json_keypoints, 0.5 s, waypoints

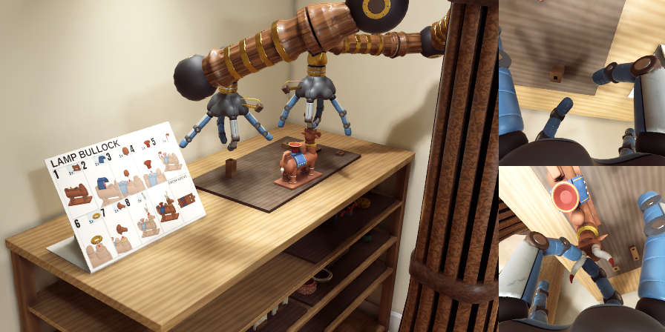R 570 -150 1051, -1 -3 -100, 43 -90 3, 8, tips 0 -14 161, 116 0 177, 0 14 161, -115 0 177. L 700 119 1010, 0 0 -100, -92 40 0, 53, tips 0 36 166, 144 0 159, 0 -36 166, -146 0 158. Base. Camera -652 1270 1654, 68 -63 -37, -67 -74 2
{"right": {"points": [570.6, -146.2, 1171.0, 563.8, -137.3, 1050.7, 576.0, -162.8, 1051.4], "thumb": [0.0, -14.1, 161.4], "index": [115.6, 0.0, 177.3], "middle": [0.0, 13.8, 161.1], "ring": [-115.0, -0.2, 176.7]}, "left": {"points": [699.5, 118.8, 1130.4, 666.4, 133.6, 1010.4, 732.8, 104.5, 1010.4], "thumb": [0.0, 35.7, 166.0], "index": [144.4, 0.0, 159.0], "middle": [-0.5, -36.4, 166.4], "ring": [-145.8, 0.0, 157.7]}, "base": [0.0, 0.0, 0.000]}

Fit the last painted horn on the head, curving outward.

{"right": {"points": [570.6, -146.5, 1166.4, 565.8, -141.2, 1046.2, 574.4, -159.3, 1046.7], "thumb": [0.0, -10.2, 158.6], "index": [115.9, 0.0, 176.8], "middle": [-0.1, 7.9, 156.8], "ring": [-115.1, -0.2, 176.7]}, "left": {"points": [699.4, 118.9, 1130.6, 665.8, 133.8, 1010.6, 733.1, 104.4, 1010.6], "index": [147.2, 0.0, 156.4], "middle": [-0.4, -37.0, 166.6], "ring": [-145.7, 0.0, 157.8]}}
